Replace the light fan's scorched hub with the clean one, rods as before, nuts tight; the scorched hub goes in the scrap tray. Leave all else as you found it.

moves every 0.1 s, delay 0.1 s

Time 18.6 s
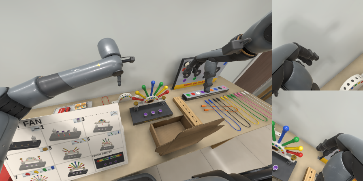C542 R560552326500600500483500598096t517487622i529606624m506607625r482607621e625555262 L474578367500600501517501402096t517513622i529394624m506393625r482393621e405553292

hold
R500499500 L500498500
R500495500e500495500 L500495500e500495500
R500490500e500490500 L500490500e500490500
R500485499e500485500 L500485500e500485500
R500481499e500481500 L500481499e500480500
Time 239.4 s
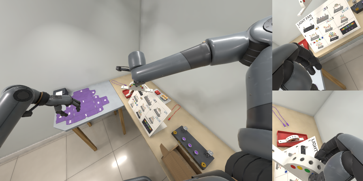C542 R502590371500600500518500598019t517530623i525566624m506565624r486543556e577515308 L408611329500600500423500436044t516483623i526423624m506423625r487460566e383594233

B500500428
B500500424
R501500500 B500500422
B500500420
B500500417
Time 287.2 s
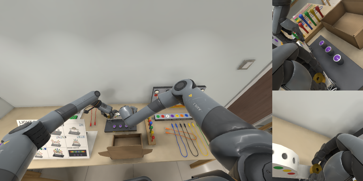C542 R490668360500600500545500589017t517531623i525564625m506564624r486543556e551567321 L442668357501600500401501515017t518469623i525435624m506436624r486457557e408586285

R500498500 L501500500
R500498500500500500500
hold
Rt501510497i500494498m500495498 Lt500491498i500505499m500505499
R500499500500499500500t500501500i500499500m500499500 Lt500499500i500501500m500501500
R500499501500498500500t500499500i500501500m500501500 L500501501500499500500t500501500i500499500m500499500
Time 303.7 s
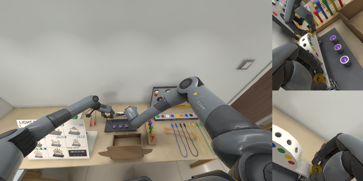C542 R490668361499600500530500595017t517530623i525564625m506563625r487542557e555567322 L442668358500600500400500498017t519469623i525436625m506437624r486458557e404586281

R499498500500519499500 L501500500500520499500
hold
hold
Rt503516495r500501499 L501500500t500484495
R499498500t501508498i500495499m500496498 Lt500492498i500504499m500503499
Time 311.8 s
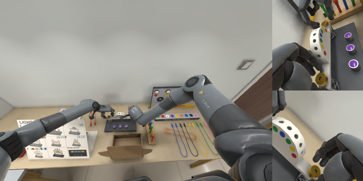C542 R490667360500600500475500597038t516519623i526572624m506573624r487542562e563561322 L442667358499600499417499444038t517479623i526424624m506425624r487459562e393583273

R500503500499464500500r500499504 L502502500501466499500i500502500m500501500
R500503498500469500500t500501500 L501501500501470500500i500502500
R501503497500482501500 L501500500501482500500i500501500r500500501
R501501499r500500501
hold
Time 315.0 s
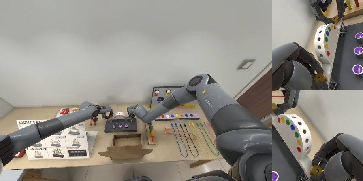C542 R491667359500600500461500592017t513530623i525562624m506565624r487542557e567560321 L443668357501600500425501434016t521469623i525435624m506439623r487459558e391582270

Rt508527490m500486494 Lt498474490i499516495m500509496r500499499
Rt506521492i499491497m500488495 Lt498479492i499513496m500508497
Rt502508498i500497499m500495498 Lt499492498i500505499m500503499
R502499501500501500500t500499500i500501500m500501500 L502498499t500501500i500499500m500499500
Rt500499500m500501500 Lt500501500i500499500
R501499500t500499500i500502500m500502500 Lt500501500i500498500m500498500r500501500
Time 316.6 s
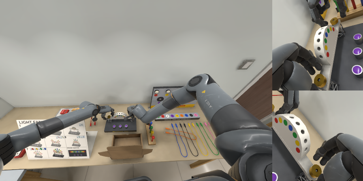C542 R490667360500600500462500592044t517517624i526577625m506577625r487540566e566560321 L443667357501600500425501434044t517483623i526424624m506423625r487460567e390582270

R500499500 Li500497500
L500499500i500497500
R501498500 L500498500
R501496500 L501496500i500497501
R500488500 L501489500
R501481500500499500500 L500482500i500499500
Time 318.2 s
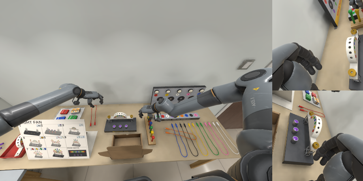C542 R522653346500600500408500539044t517517623i526577625m506577625r487540566e600546305 L424630363500600500425501434044t517483623i526423625m506423625r487460567e382565265

R523505491499484500500 L484486505
R514512494500490500500 L489499504
R507511497500495500500 L494504503499500500500
hold
L500500500
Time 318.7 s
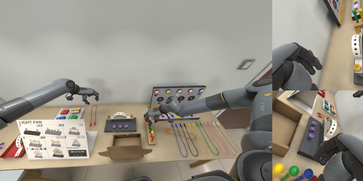C542 R529656342500600500402500522044t517517623i526577625m506577625r487540566e604548301 L418627365500600500425500434044t517483623i526423625m506423625r487460567e382564265

R500499500
hold
hold
hold
R501500501
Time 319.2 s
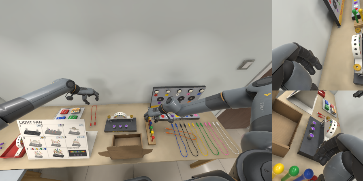C542 R529656343500600500403500522044t517517623i526577625m506577625r487540566e604548301 L418627365500600500425500434044t517483623i526423625m506423625r487460567e382564266

hold
hold
hold
R500509498t500505500i499494500m500495500
R500517497501500500500t500510500i499488500m500489500
R501518498t500512500i499487500m500488500
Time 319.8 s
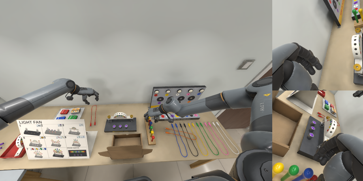C542 R530657343500600500403500522042t517517624i526576625m506576625r487540566e604549301 L418627365500600500425500434044t517483623i526423625m506423625r487460567e382564266

R500513499t500511500i499488499m500488500
R500507499t500510500m500495500
Rt500502500m500495500
Rt501505498i500495499m500497499
Rt503521492i499487496m500489495r500501498
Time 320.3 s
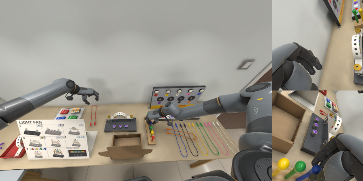C542 R530663342500600501403500522016t516529624i525562625m506562625r487540566e604555301 L418627365500600500425500434044t517483623i526423625m506423625r487460567e382564266

Rt505536483i498481492m500484491r500500497
Rt504530487i499484493m500487493
Rt503528489i499483494m500487494r500500497
R500498500r500500497
R500491500
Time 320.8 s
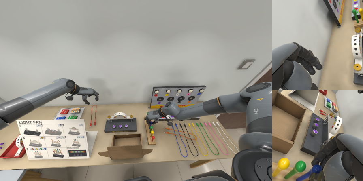C542 R530663342500600501403500522012t517532623i525561624m506560624r487540563e604554301 L418627365500600500425500434044t517483623i526423625m506423625r487460567e382564266

R500482500t503526490i499484494m500488495r500500497
R499473500t503524491i499485495m500489495
R494467501500501500500t503522492i499486495m500490496r500501497
R479469506500504500500
R463474511500507500500t503519494i499488496m500491497r500501498
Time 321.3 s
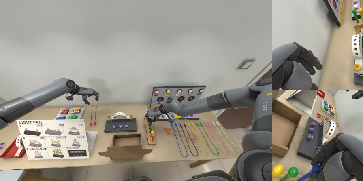C542 R527650343500600501403499524012t516532623i525561625m506561624r487541558e603543302 L418627365500600500425500434044t517483623i526423625m506423625r487460567e382564266

R454476513499509500500t503518494r500501499
R452477513499510499500t503517494m500492496r500501499
R452477513500510499500i499489496m500492496r500501499
R453477513500509500500t502516495m500493497
R454477513500509500500t502519494i499488496m500492497
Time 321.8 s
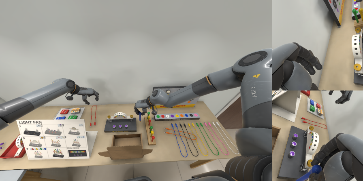C542 R503637349500600500408500540013t517531623i525560625m506560624r486542557e582530313 L419628365500600500425500434044t517483623i526423625m506423625r487460567e382564265

R453477513500510500500t502521493i499487495m500491496
R454477513500510500500t503524491i499486495m500489495
R454478513500509500500t503523492i499487495m500490496
R458480512501508500500t503521493m500491496
R466485509501507500500t503522492
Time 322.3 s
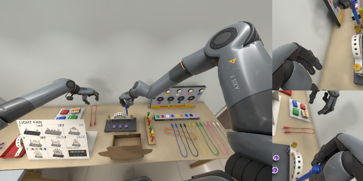C542 R477625356500600499417501556013t517531623i525560625m506560624r486543556e555517315 L419628365500600500425500434044t517483623i526423625m506423625r487460567e382564266

R476495506500505500500t503521493i499488496
R486505504500503500500
R494507502t503520493m500492496
hold
hold
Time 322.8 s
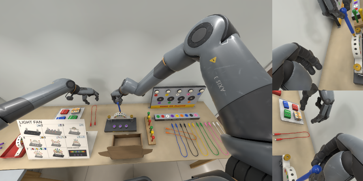C542 R467624359500600499421501561013t517531623i525560625m506560624r486543556e546517315 L419627365500600500425500434044t517483623i526423625m506423625r487460567e382564266

hold
hold
hold
hold
R498502499501500502500
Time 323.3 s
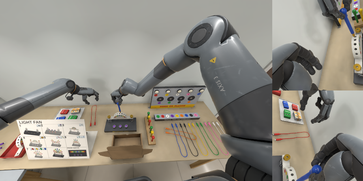C542 R467624359500600500421500561013t517531623i525560625m506560624r486543556e546517315 L419627365500600500425500434044t517483623i526423625m506423625r487460567e382564266

R496504497501500503500
R497506498
R498505500
R499505501
R500505501
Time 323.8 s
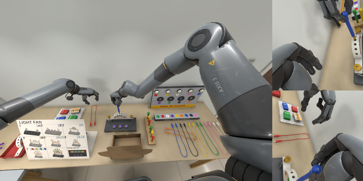C542 R466627359498600500421498561013t517531623i525560625m506560624r486543556e548521317 L418627365500600500425500434044t517483623i526423625m506423625r487460567e382564266

R500505500
R501505500
hold
R500500500
hold
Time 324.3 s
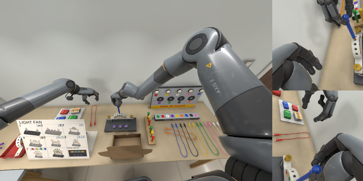C542 R466629359498600500421498561013t517531623i525560625m506560624r486543556e548523317 L418627365500600500425500434044t517483623i526423625m506423625r487460567e382564266

hold
R500503499
R500507499
R500509499
R500509500
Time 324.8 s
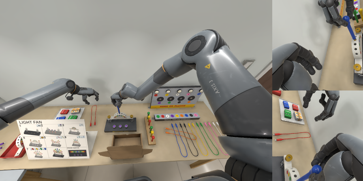C542 R466631359498600500421498561013t517531623i525560625m506560624r486543556e548525318 L419627365500600500425500434044t517483623i526423625m506423625r487460567e382564266

R500505500
hold
Rt503523492i499485495m500490496
Rt502520493i499487495m500492497
Rt502515496i499490497m500494498
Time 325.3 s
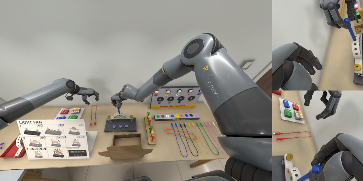C542 R466633359498600501421498561012t517531623i525560625m506560624r486543556e548527319 L418627365500600500425500434044t517483623i526423625m506423625r487460567e382564266

Rt501505499i500497499m500498499
Rt500499500i500501500m500501500
Rt500499500i500502500
Rt500499500i500502500m500502500
Rt500498500i500502500m500502500
Rt500495500i501507500m500507500r500499502
Rt500489500i501512500m500512500r500499505
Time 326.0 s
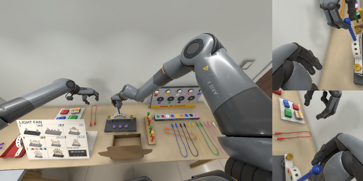C542 R466633359498600500421498561019t517528623i525563625m506563624r486543556e548527319 L419627365500600500425500434044t517483623i526423625m506423625r487460567e382564266

Rt500489500i501513499m500513500r500499505
Rr500499505
Ri500504500r500499505
Rr500499505
hold
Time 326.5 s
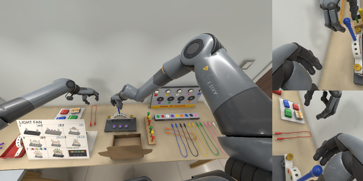C542 R466633359498600500421498561044t516517623i526577625m506577624r487540564e548527319 L419627365500600500425500434044t517483623i526423625m506423625r487460567e382564266

hold
hold
R500499500
R500498500
R500497500
R501496500 L502500499
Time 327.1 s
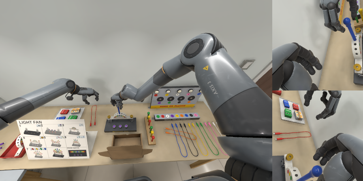C542 R466632359498600500421498561044t516516623i526577625m506577624r487540566e548526319 L418627365500600500425500434044t517483623i526423625m506423625r487460567e382564266

R501491500 L510500494500501500500
R501485500 L519500489500503500500
R503480500 L528501484500504500500
R508481500500499500500 L535502480500504500500e497496495
R518490502500496500500 L541502477500505500500e497496495
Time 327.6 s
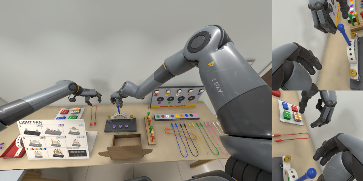C542 R467625359498600501421498561044t516516623i526577625m506577624r487540566e550519316 L428628360500600500422500437044t517483623i526423625m506423625r487460567e381563264

R528500504500494500500 L546502475500506500500e499500498
R535506504500493500500 L548504474500507500500e500501500
R537507505500493500500 L548504475500507500500
R537508504499493499500 L547505476500506500500
R536509504499492499500 L548506477500506500500
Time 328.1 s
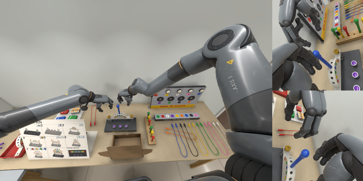C542 R483626361498600501414498551044t516516623i526577625m506577624r487540566e567523316 L453630346500600500416500446044t517483623i526423625m506423625r487460567e381564264

R534512504500493500500 L549509480500506499500
R534515505500493500500 L550512485500506499500
R533517505500493500500 L551515490500505500500
R532519505500494500500e524521496 L551517493500505500500
R531522504500494499500e522524496 L550518495500505500500
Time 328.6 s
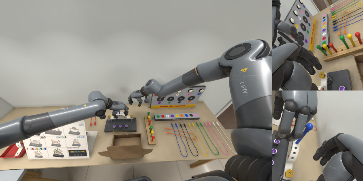C542 R502634363498600500408498539044t516516623i526577625m506577624r487540566e582533314 L480636338500600500410500456044t517483623i526423625m506423625r487460567e391575275

R530523504500494499500e518522496 L550518495500505500500
R528524503499494500500 L549518495501505500500
R527523503500494500500 L549518495501505500500
R527523503500495500500 L550519494500505499500
R525521503500495500500 L549518494500505499500
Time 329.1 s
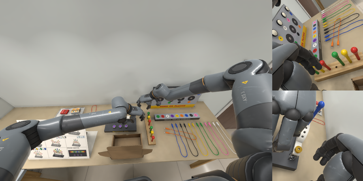C542 R518647365499600500404499528044t516516623i526577625m506577624r487540566e591545312 L507647335500600500406500465044t517483623i526423625m506423625r487460567e410586286

R521520503500496500500 L546516495501504500500
R517519502500497499500 L540516496501504500500
R510517501500498499500 L527517497
R504515500 L514518498500502499500
R500509499 L505512499
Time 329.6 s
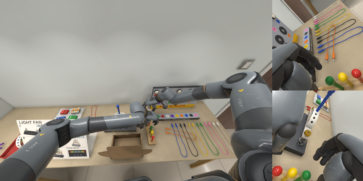C542 R527657367500600500403500522044t516516623i526577625m506577624r487540566e591553311 L527657333500600500404500471044t517483623i526423625m506423625r487460567e426592290

L501504500
hold
hold
R500508499501500500500t500503500i500496499m500497500 L500509499501500500500t500498500i500504500m500503500e501501500
R500517499t500509500i499491499m500492500 L500518499502500501500t500492500i499509500m500509500
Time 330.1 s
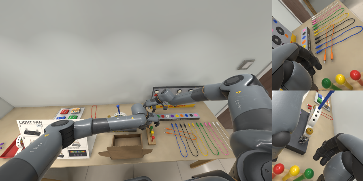C542 R527659367500600500403500523044t516516623i526577625m506577624r487540566e592555311 L529659333500600500404500472044t517483623i526423625m506423625r487460567e427593290

R500518499501499500500t500512500i499488500m500488500 L500518500t500488500i499513500m500512500
R499512500t500511500i499489500m500488500 L500513500t500489500i499513500m500512500
R500506500t500510500i499490500m500489500 L499507500t500490500i499507500m500511500
Rt500507500i500495500m500495500 L500502499t500492500i499506500m500506500
R500500499t500498500i500501500m500500499 Lt500502500i500503499m500500499
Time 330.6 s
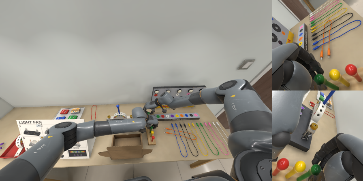C542 R527665366500600501402500522016t516530624i525563625m506561625r487540566e591560311 L529666333499600501404500472016t517471624i525437625m506439625r487460567e429595288

Rt502513496i499493498m500494497r500500499 Lt501490496i499510497m500505497r500500498
Rt504527488i499485494m500487493r500500497 Lt503476490i499516494m500511494r500500497
Rt503525490i499486495m500489495 Lt504471488i499515494m500512494
Ri499486495r500500497 Lt504474489i499515494r500500497
R500499500t504524490i499485494m500490495r500500497 L499498500t504472488i499518493m500513494r500500497
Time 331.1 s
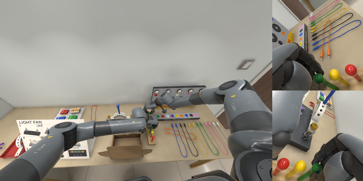C542 R527666366500600501402500522011t516533622i525562624m506559623r487540564e591560311 L529666333499600501404500472012t517468622i525439625m506441623r487460564e429595288

R500494500r500500497 L499491500t504472488i498519493
R500489500r500500497 L500483500r500500497
R500485500r500500497 L499474500t504472489i499518493
R500481499 L494467500500499500500t504474490i499517494m500512495r500500497
R498477499500501500500r500501498 L480466501499497498500t504476491i499516494m500511496r500499497
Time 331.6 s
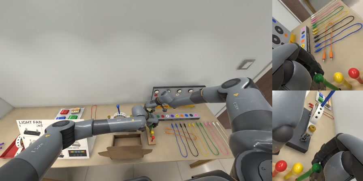C542 R528661366500600502402500522011t516533622i525562624m506559623r487540559e592555311 L528657333500600501404500472012t516468623i525439625m506441623r487460560e425591290

R494475499499502501500 L464470502499495496500
R484476498499504503500 L454472502498494495500t504474490i499517493m500511494
R475478497498507505500r500501499 L452472502498494495500m500512494r500499499
R471479496498508507500 L453473502498494495500e458480481
R471480496498508507500 L453473503499494495500t504476491i499516494m500510495r500498499
